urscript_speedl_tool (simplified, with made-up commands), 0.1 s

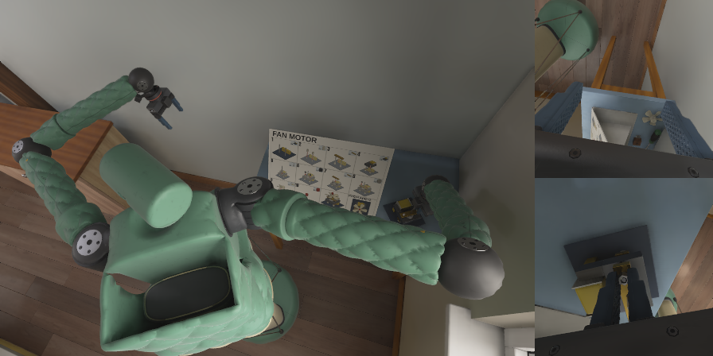R 444 1201 458, 0 100 0, 22 0 -97, 10. L -542 913 825, 19 98 -7, 36 0 93, 90. Base. Camera 1296, -13 87 48, 99 15 0

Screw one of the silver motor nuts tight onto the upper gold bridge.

right: speedl(in_tool([-0.002, 0.001, 0.004, -0.01, 0.00, 1.96]), a=5)
right: rq_move(239)
left: speedl(in_tool([0.003, -0.003, -0.001, 0.00, 0.00, 0.00]), a=5)
left: rq_move(47)
set_base([0.000, 0.000, 0.00])
